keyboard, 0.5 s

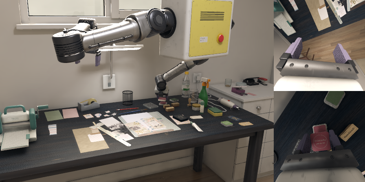R 202 602 1913, 17 83 53, 95 0 -30, 55. L -241 228 1286, -5 100 8, 97 7 -22, 94. Base. Camera 670, 0 28 96, 100 -1 0

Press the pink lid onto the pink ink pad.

R> d8 f24 w25 x10
